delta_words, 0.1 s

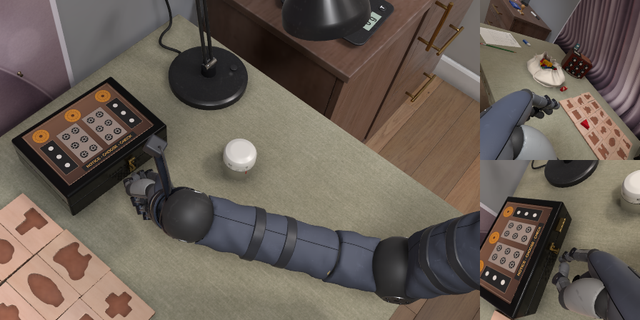R -128 837 458, -82 56 9, 43 51 75, 0, tips 33 78 95, 30 112 120, 6 40 64, -10 37 59, -22 37 54. L 72 678 -94, -38 36 85, 89 -11 44, 96, tips 15 12 123, 21 -106 124, 4 -106 125, -13 -107 122, -28 -104 102. Camera 918, 8 84 54, 100 -9 0

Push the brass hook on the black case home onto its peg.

R right 16 up 22 near 24 tipaway 0i499499500m500500500r500500500l500500501 L near 1
